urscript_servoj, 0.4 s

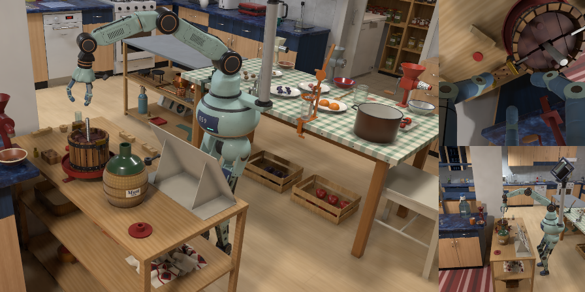R joints 20 50 58 -1 62 -48, 640 -244 322, 10 -8 -99, 88 47 6, 57, tips 0 -36 147, 32 18 146, -31 18 147. Torso joints 321. Base. Camera 1536 1377 1021, -67 -60 -44, -69 72 8
servoj([0.3532, 0.8680, 1.0077, -0.0120, 1.0763, -0.8377])
rq_move(153)
set_thumb([0.000, -0.036, 0.147])
set_index([0.032, 0.018, 0.146])
set_middle([-0.031, 0.018, 0.147])
set_torso([0.321])
set_base([0.000, 0.000, 0.0000])

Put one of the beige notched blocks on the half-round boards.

servoj([0.4628, 0.8281, 1.2254, -0.0423, 0.9073, -1.4095])
set_middle([-0.031, 0.019, 0.146])
